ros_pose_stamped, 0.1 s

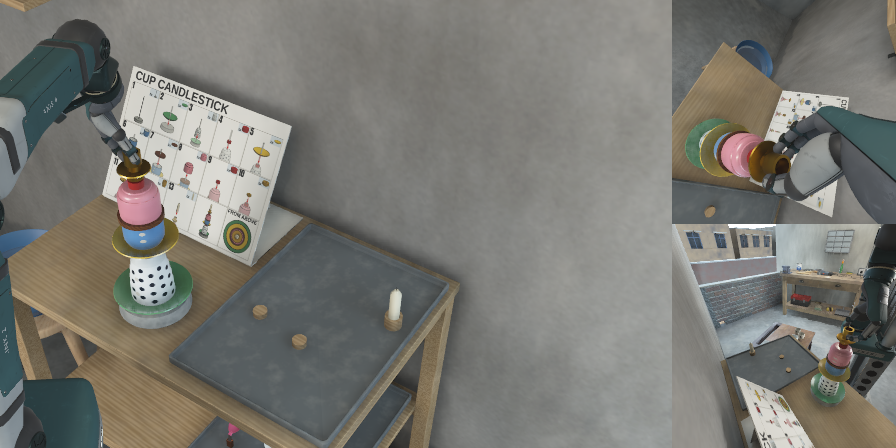R 195 470 353, 43 -15 -89, -41 85 -34, 28, tips 16 25 124, 24 68 125, 6 67 125. Base. Camera 422 -650 1121, 8 76 -64, 100 -9 3
pose: {position: {x: 0.1946, y: 0.4699, z: 0.3535}, orientation: {x: -0.243, y: 0.941, z: -0.129, w: 0.196}}
gripper: {position: 0.0280}
thumb: {thumb_x: 0.0156, thumb_y: 0.0247, thumb_z: 0.1244}
index: {index_x: 0.0239, index_y: 0.0681, index_z: 0.1252}
middle: {middle_x: 0.0064, middle_y: 0.0673, middle_z: 0.1254}
base: {forward: 0.0000, left: 0.0000, turn_left: 0.000}

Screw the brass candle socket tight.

pose: {position: {x: 0.1943, y: 0.4693, z: 0.3536}, orientation: {x: -0.265, y: 0.932, z: -0.124, w: 0.212}}
gripper: {position: 0.0119}
thumb: {thumb_x: 0.0156, thumb_y: 0.0327, thumb_z: 0.1224}
index: {index_x: 0.0229, index_y: 0.0661, index_z: 0.1242}
middle: {middle_x: 0.0063, middle_y: 0.0653, middle_z: 0.1234}
base: {forward: 0.0001, left: 0.0000, turn_left: 0.000}
